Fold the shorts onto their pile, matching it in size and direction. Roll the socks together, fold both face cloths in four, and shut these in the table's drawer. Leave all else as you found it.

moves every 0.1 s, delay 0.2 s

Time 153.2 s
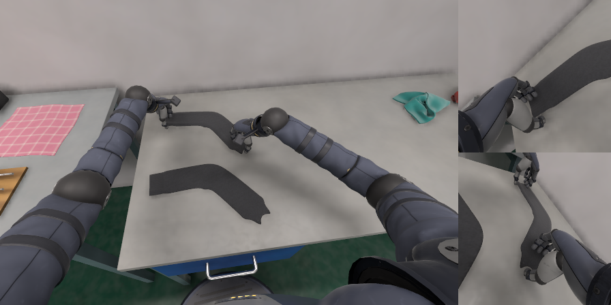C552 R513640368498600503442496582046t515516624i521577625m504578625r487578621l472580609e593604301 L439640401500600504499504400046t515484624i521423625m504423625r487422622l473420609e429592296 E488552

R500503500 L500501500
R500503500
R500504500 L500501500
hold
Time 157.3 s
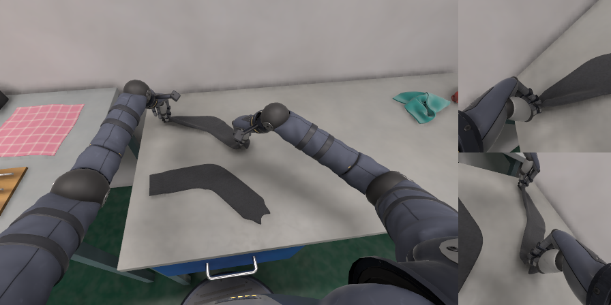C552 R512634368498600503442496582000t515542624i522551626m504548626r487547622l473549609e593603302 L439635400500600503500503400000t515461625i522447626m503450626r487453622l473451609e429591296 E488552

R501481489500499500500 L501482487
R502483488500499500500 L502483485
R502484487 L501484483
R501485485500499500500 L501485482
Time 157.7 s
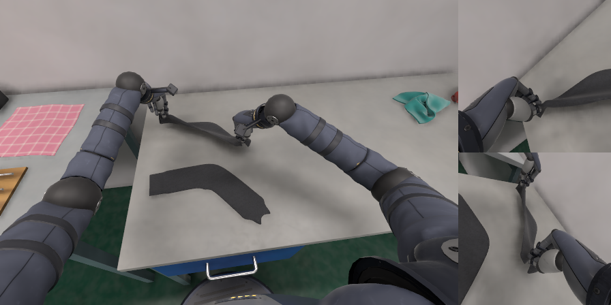C552 R513626363498600503441497581000t515542624i522551626m504549626r487547622l473549609e595600303 L440626395500600503500503400000t515461625i522447626m503450626r487453622l473451609e424594293 E488552

R502487485500498500500 L500487482
R502490488 L501491485499500500500
R501494492 L501493490
R500497496 L501497495
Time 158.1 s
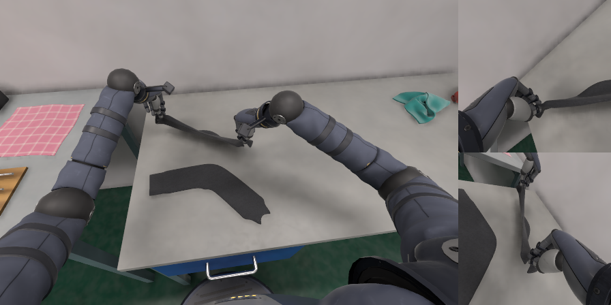C552 R514619357498600503440497580000t515542624i522551626m504549626r487547622l473549609e597599303 L440620387500600503500503400000t515461625i522447626m503450626r487453622l473451609e420598289 E488552

R500499499
hold
hold
L500499500
hold
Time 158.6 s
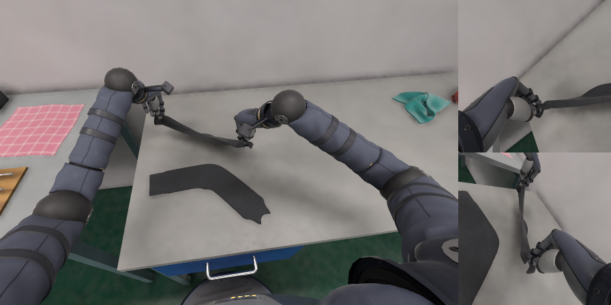C552 R514618355498600502439497580000t515542624i522551626m504549626r487547622l473549609e598598303 L441619385500600503500503400000t515461625i522447626m503450626r487453622l473451609e419599288 E488552

hold
hold
R504499499500499500500 L503499496e496500498
R509497497 L506497492e493500497
R513496495500499500500 L509496487500499500500e495504495
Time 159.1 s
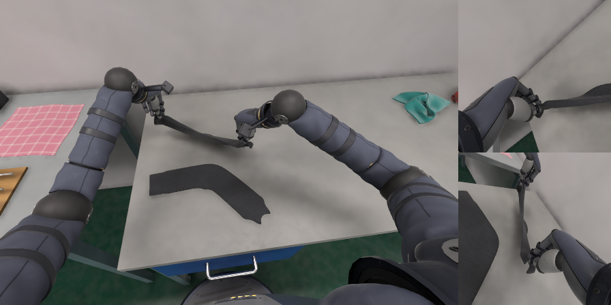C552 R514618355498600502439497580000t515542624i522551626m504549626r487547622l473549609e598598303 L441618385500600503500503400000t515461625i522447626m503450626r487453622l473451609e419599288 E488552

R515496493 L512495484500498500500
R517496492500499500500 L513495482500498500500
R516497491500498500500 L512496481500498500500
R514497489500498500500 L510498480500498500500
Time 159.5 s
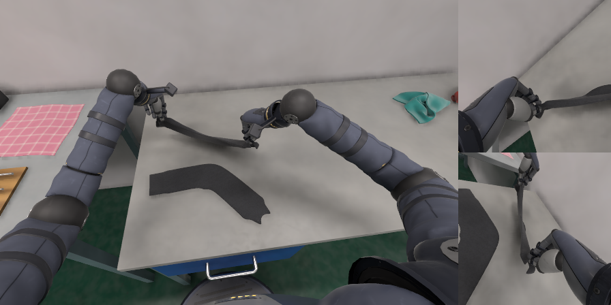C552 R519617353498600502438497579000t515542624i522551626m504549626r487547622l473549609e603596300 L445617380500600503502503400000t515461625i522447626m503450626r487453622l473451609e417600286 E488552

R512498488500498500500 L508498480500498500500
R511498487500498500500 L507498479500497500500
R510499486499498500500 L507499479
R507500485500498500500 L506500479500498500500
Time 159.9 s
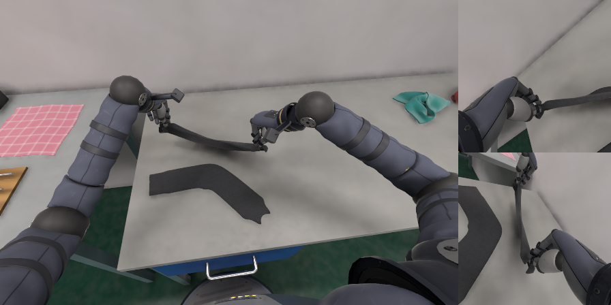C552 R525615349498600503436497577000t515543624i522551626m504549626r487547622l473549609e611593295 L449615371500600504505504400000t515461625i522446626m503450626r487453622l473451609e417605282 E488552

R505500484500498500500 L504500478499497501500
R502501482500498500500 L501501478
R499503481 L499503478500498500500
R496505480500498500500 L496505479
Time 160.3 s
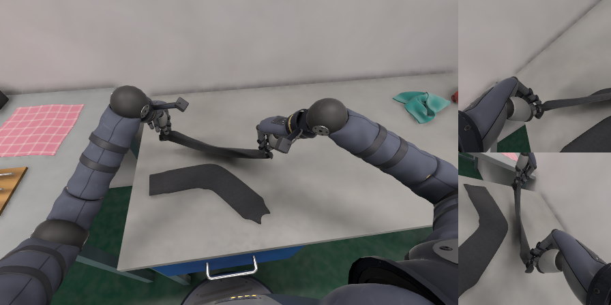C552 R528615343498600503434496575000t515543624i522551626m504549626r487547622l473549609e616590290 L451615363500600504508504400000t515461625i522446626m503450626r487453622l473451609e416608278 E488552

R495507480 L494507481500498500500
R494508481500498500500 L494509482
R494509481 L494509482499499500500
R494510481499499500500 L494510482
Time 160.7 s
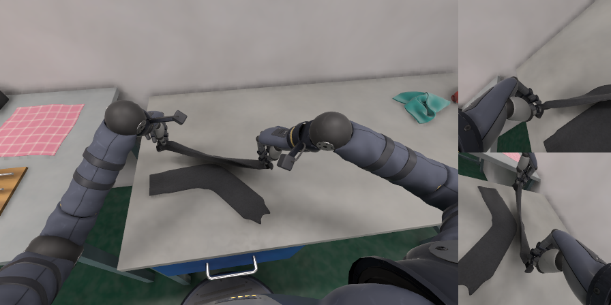C552 R527617333497600503432496573000t515543624i522551626m504549626r487547622l473549609e618590287 L450617353499600504512504401000t515461625i522446626m503450626r487453622l473451609e413613271 E488552

R494511481 L494511482500499500500
R495512481500499500500 L495512482
R496513482 L495513483
R496514483 L496514483499500500500
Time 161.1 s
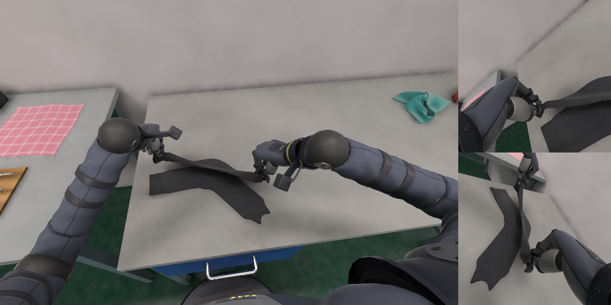C552 R525622325497600502431497572000t515543624i522551626m504549626r487547622l473549609e618593284 L448622344499600504513504401000t515461625i522446626m503450626r487453622l473451609e410616263 E488552

R496515484 L496515484e491504480
R496515486 L496515484e491503479
R497509492 L496514485e492504480
L498509491
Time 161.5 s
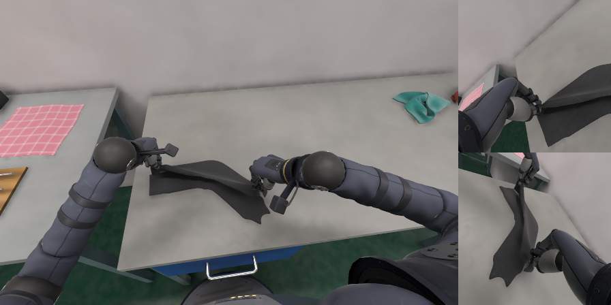C552 R523628317497600502430497572000t515543624i522551626m504549626r487547622l473549609e618596280 L446628337499600503514503401000t515461625i522446626m503450626r487453622l473451609e406619255 E488552

hold
hold
hold
hold
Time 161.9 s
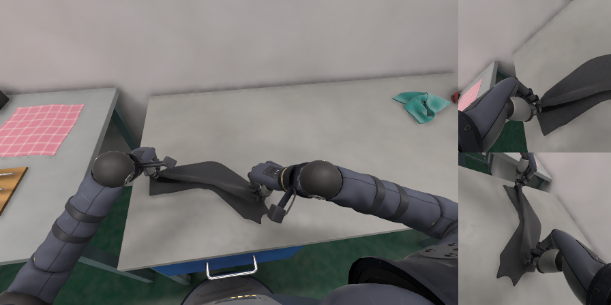C552 R522630315497600502430497571000t515543624i522551626m504549626r487547622l473549609e618597279 L445632333499600503514503401000t515461625i522446626m503450626r487453622l473451609e404620249 E488552

hold
hold
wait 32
R501500501 L500500501 B499500501
R501500503 L501500504 B497500503
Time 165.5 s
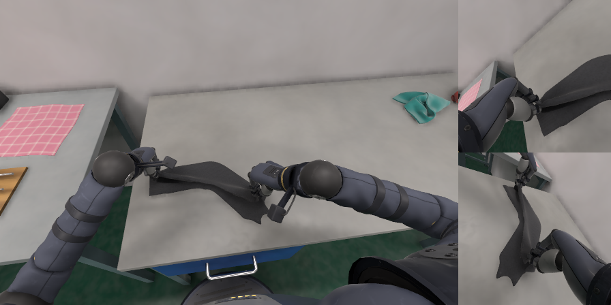C552 R522630315497600502430497571000t515543624i522551626m504549626r487547622l473549609e618597279 L445632333499600503514503401000t515460625i522446626m503450626r487453622l473451609e404620249 E488552

R501500504500501500500 L501500506501501500500 B495500506
R501500506 L501499508 B493500508
R501500508500501500500 L502499510500501500500 B491500510
R502500509500501500500 L504500513500501500500 B489500512
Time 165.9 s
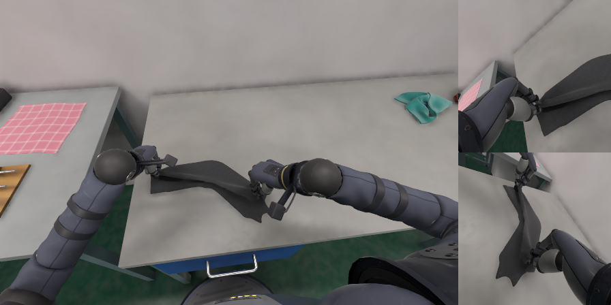C552 R523630317497600502431497572000t515543624i522551626m504549626r487547622l473549609e618597279 L445632335499600504513504401000t515460625i522446626m503450626r487453622l473451609e405620251 E488552

R504499511500502500500 L505500516500502500500 B488500514
R505499512500502500500 L506499517500502500500 B487500516
R505500512500502500500 L507500518500502500500 B485500517
R506500512501503500500 L508500520501503500500 B485500517
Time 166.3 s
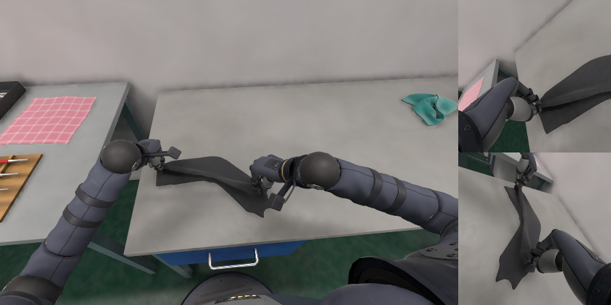C552 R524630321497600502432497574000t515543624i522551626m504549626r487547622l473549609e618597280 L447632342499600503510503401000t515460625i522446626m503450626r487453622l473451609e407619257 E488552

R508499511501504500500 L510499520501503500500 B485500517
R508500512500503500500 L511500520500503500500 B485500517
R509501512500503500500 L511500520500503500500 B485500516
R509500511500503500500i496473486 L511499519501503500500 B486500515
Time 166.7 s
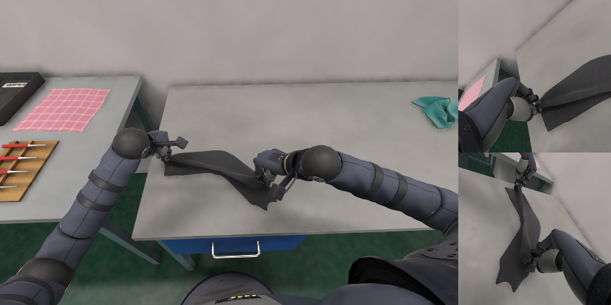C552 R527630327498600503436496577000t515543624i522551626m504549626r487547622l473549609e619595280 L451632350499600503506503400000t515460625i522446626m503450626r487453622l473451609e411618264 E488552

R509500509500503500500 L511499517501503500500 B487500514
R508500508500503500500 L511500515500503500500 B489500513
R508500506500503500500 L510500513500503500500 B490500511
R508500505500503500500 L510500512 B492500509
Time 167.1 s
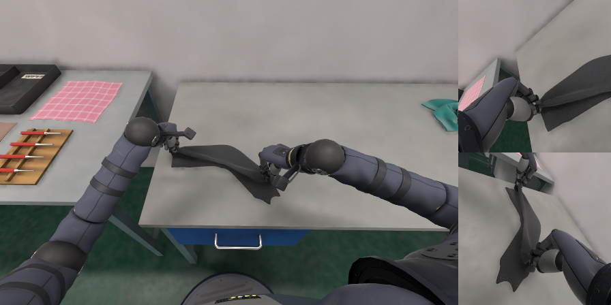C552 R531630332498600502439497579000t515543624i522551626m504549626r487547622l473549609e621593280 L456632359499600504501504400000t515460625i522446626m503450626r487453622l473451609e415615270 E488552

R507500503 L510500508500502499500 B494500507
R506500502500501500500 L508500506 B496500504
R505500501500502500500 L506500504500501500500
R505500500 L506500502501501500500
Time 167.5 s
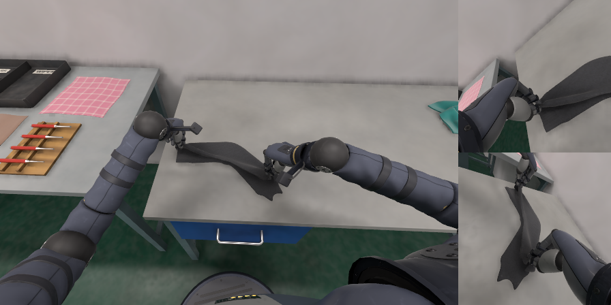C552 R534630333498600502442497581000t515543624i522551626m504549626r487547622l473549609e622591279 L460632363500600503498503400000t515460625i522446626m503450626r487453622l473451609e419614274 E488552

R504500499 L505500501500501500500
L502500500500501500500
hold
L500500500
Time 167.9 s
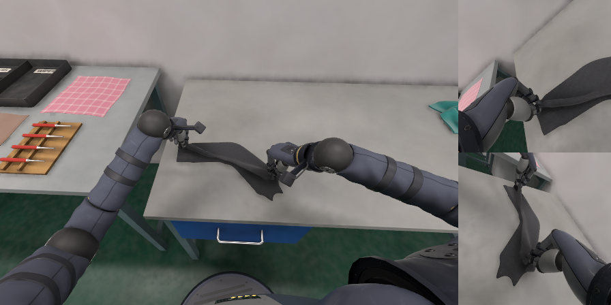C552 R536630333498600502443497582000t515543624i522551626m504549626r487547622l473549609e624589278 L463632364500600503496503400000t515460625i522446626m503450626r487453622l473451609e420614275 E488552

hold
L500500500
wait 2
R499501498 L499501498
R499503495 L499502496
R498505492 L498504494
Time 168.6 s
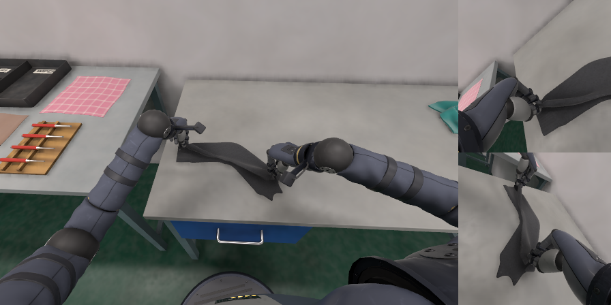C552 R536630333498600502443497582000t515543624i522551626m504549626r487547622l473549609e624589278 L463632364500600504496504400000t515460625i522446626m503450626r487453622l473451609e420614275 E488552

R497507491 L497506493
R497508490500501500500 L497506492
R497508491 L497506492
R497508491 L497507492
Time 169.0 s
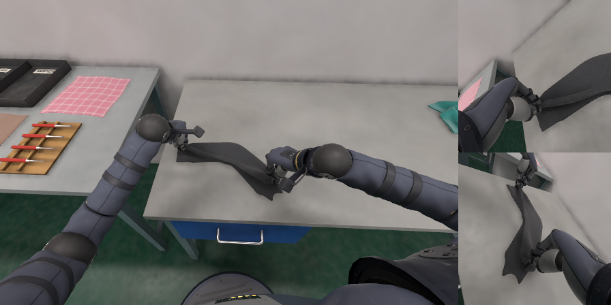C552 R535633330498600503443497582000t515543624i522551626m504549626r487547622l473549609e624590276 L462634362500600504496504400000t515460625i522446627m503450626r487453622l473451609e419615272 E488552

R497508491 L497506492
R498507493 L498505493
R499505495 L498504495
L499502498
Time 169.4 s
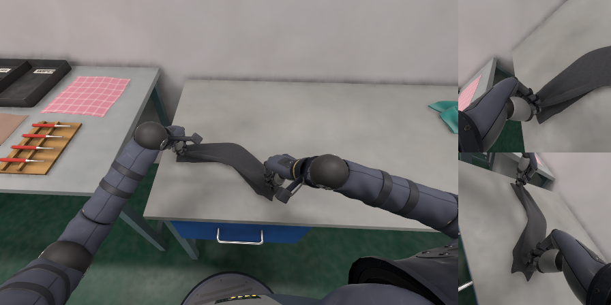C552 R534636326498600503444497583000t515543624i522551626m504549626r487547622l473549609e624592274 L461636358500600504496504400000t515460625i522446627m503450626r487453622l473451609e418617269 E488552

hold
R500500500
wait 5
R500499500501500499500t506538478i497478489m501488493r500503501l499502500 Lt506458475i497525487m502512493r500498500l499498501
R500498500t503516492i499495497m500504498r500509501l497513502 L500498499499499500500t502480490i498508496m501498498r499488501l496489502
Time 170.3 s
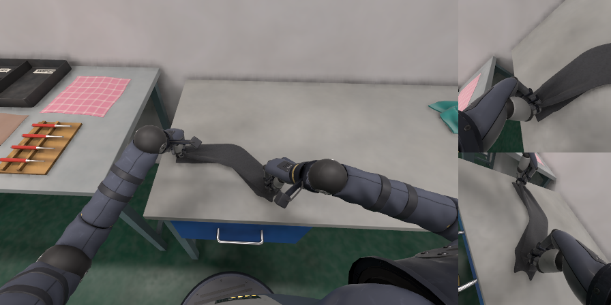C552 R534638325498600503444497583000t515543624i522551626m504549626r487547622l473549609e624592273 L460638357500600504496504400000t516460625i522446627m503450626r487453622l473451609e417617267 E488552

R500497499t500483500i501520500m499521500r498526502l497527502 L500496498t500511499i499486499m500482499r499477501l498475501
R501497499t500467501i500528500m499530500r500534500l500528500 L500495498t499525500i499483499m499478500r500476500l501474500
R501496498t500462501i498524499m500526499r501524499 L499494498t499529501i500478499m500481500
R501494497t500478500i498516499r502512498l502509498 L499491498t499518501i500486500m500487500r501490499l502491499
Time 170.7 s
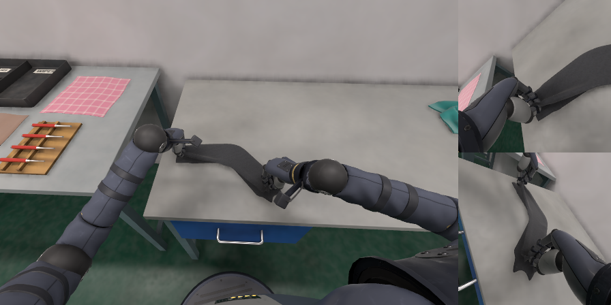C552 R534637325499600503444496583000t515544623i522556626m504557626r487558623l470562612e624592274 L460637356500600503497503400001t516459623i521443626m504444625r487441623l469439611e417617268 E488552

R501493498t500494499i499506499l502506499 L500487498t500505500i500494500m500494500
R501492498t500501500m500501500 L500483498t500499500
R502491498 L500479497
R502491498 L500477497
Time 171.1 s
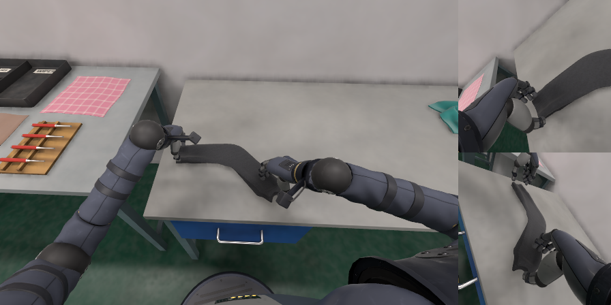C552 R534634324498600503444496583058t515510624i520582625m504582625r488583622l472582610e624591274 L460633356500600503497503400048t515485625i521422625m504423625r487423622l472421610e417616269 E488552

R501493498 L500477498
R501495499 L500480498
R500497499 L500489499
hold
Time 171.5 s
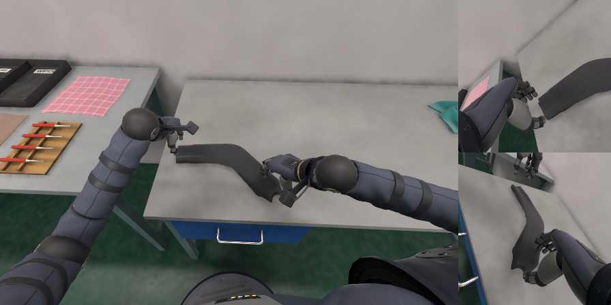C552 R535631323498600503444496583057t515511624i521582625m504583625r488583622l473585610e626589274 L460622354500600503497503400046t515484624i521423625m504422626r488422622l472420610e417614272 E488552

L500500500
R500500500
Rt500505500i500496500m500496500r500496500l500497500
R500502499t500506500i500495500m500495500r500495500
R500505498500499500500i500495500m500495500r500495500l500497500
R500508496500497501500t500504500i500495500m500495500r500495500l500497500
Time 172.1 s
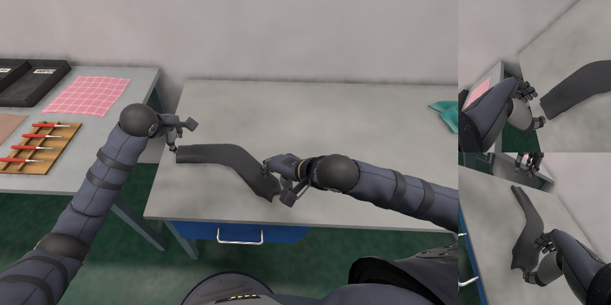C552 R535630323499600503444496583055t515512624i521582625m504582625r488582622l473584610e626588274 L460620354500600503497503400046t515484624i521423625m504422626r488422622l472420610e417613273 E488552

R500510495500497501500t500504500i500498500m500499500l500495500
R500512494500497501500t501518497i500491499m500496499
R500511495501497501500t500503500i500498500m500499500
R500508496501497500500t501515497i500491499m500494499
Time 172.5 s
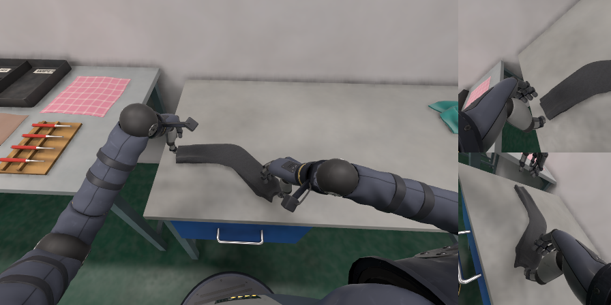C552 R535633322498600503442496581043t515517624i521576625m504576625r488576622l473580610e627588272 L460620354500600503497503400046t515484624i521423625m504422626r488422622l472420610e417613273 E488552

R500506497500498500500t499492502i500503501m500500501
Rt499492501
hold
hold
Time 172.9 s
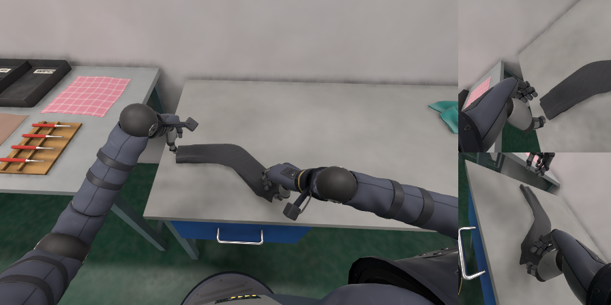C552 R535637320497600504438495578026t516530623i521569625m504572625r488575622l473577610e627587271 L460620354500600503497503400046t515484624i521423625m504422626r488422622l472420610e417613273 E488552

hold
R499504500
R498508500
R499506500
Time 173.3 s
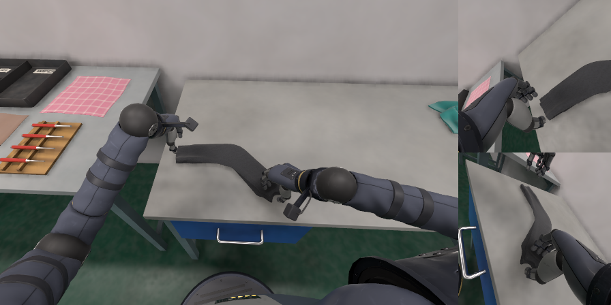C552 R535638320497600504438495578039t515519624i521574626m504574626r488575622l473577610e627587271 L460620354500600503497503400046t515484624i521423625m504422626r488422622l472420610e417613273 E488552

R500502500
hold
hold
R500501500
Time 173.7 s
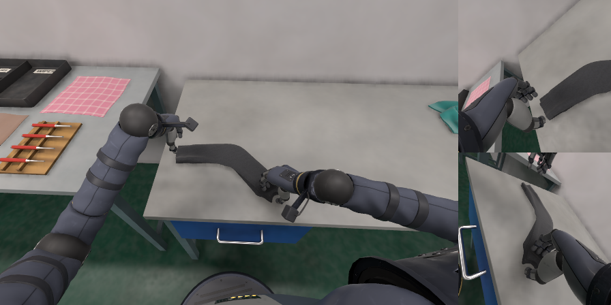C552 R534640320497600504438495578040t514519624i521574626m504574626r488575622l473577610e627589270 L460620354500600503497503400046t515484624i521423625m504422626r488422622l472420610e417613273 E488552

R500502500
R500502500
R500503500
R500503500m500501500
R500504500m500501500
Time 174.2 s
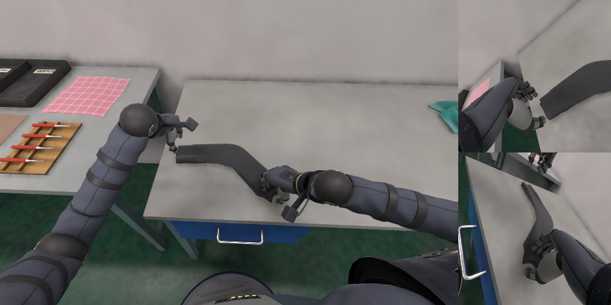C552 R534641320497600504438495578039t514519624i521574626m504574626r488575622l473577610e627589270 L460620354500600503497503400046t515484624i521423625m504422626r488422622l472420610e417613273 E488552

Rt501500500i501501500
hold
R500503500m500501500
hold
Ri500501499m500502500
hold
Ri500502500
Rt501505501i500497501m500496501r500495500l500497500
R498502502
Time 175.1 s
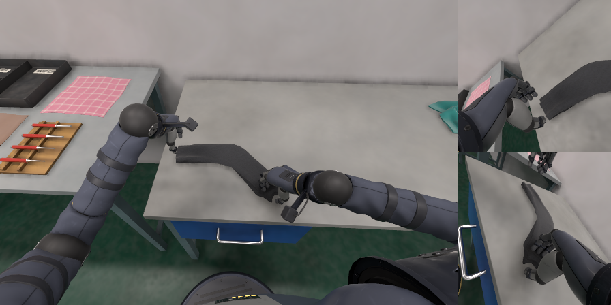C552 R534641320497600504438495578040t515519624i521574625m504574625r488575622l473577610e627589270 L460620354500600503497503400046t515484624i521423625m504422626r488422622l472420610e417613273 E488552

R497502503t500505500i500496500m500496500r500495500l500497500
R497503504t500507500i500494500m500495500r500495500l500496500
R497503504t500507499i500495500m500495500r500495500
R497502505i500495500m500496500r500495500l500496500
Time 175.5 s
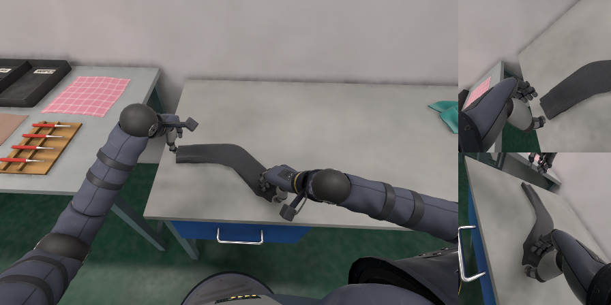C552 R533641321497600504438495578033t515522625i521570625m504570625r488569622l473573610e626590271 L460620354500600503497503400046t515484624i521423625m504422626r488422622l472420610e417613273 E488552

R497502504t500506499i500495500m500496500r499495500l500495500
R497502504t500504500i500496500m500496500r499495500l500495500
R498502503t500503500i500496500m500497501r500495500l500494500
R498502502t500503500i500497500m500497501r500494500l500494500
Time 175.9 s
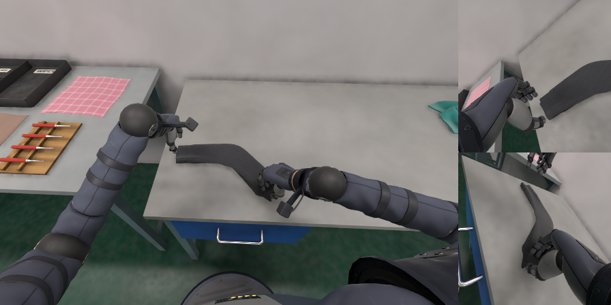C552 R532641322497600504438495578018t515530624i521562625m504563624r487563622l473568610e624592272 L460620354500600503497503400046t515484624i521423625m504422626r488422622l472420610e417613273 E488552

Rt500504500i500497501m500497501r500494500l500494500
R500503500t500504500i500497501m500497501r500494500l500494500
R500503500t500504500i500496500m500496500r500494500l500494500
Rt500505500i500495500m500496500r500494500l500494500
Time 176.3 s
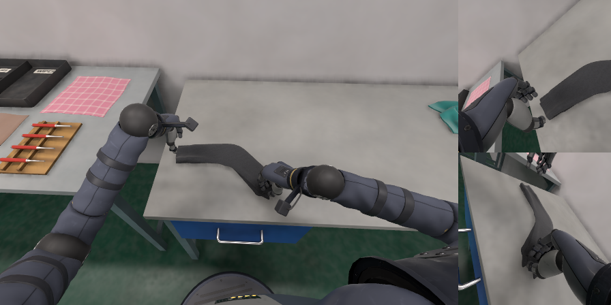C552 R531641323497600504438494578009t515533624i521557625m504558625r487556622l472560610e623593272 L460620354500600503497503400046t515484624i521423625m504422626r488422622l472420610e417613273 E488552

Rt500505500i500495500m500496500r500494500l500494499
Rt500505500i500495500m500496501l500494499
Rt500506500i500494499m500496501
Rt500508499i500494498m500495500
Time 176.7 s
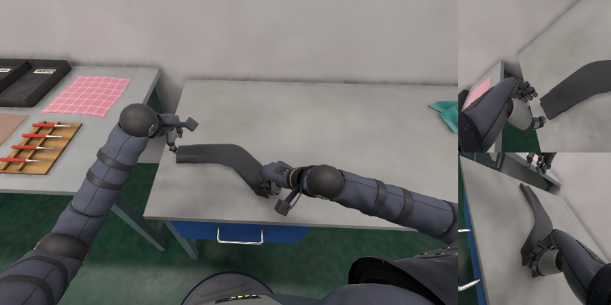C552 R531641324496600505438494578002t515537625i521553626m504554625r487549622l472553610e623593272 L460620354500600503497503400046t515484624i521423625m504422626r488422622l472420610e417613273 E488552

Rt500507498i500496498m500499499
Rt502519493i499490496m500496497
Rt504534484i498483492m500492495
Rt506547473i497475487m501488494
Rt507548471i497474486m501488494
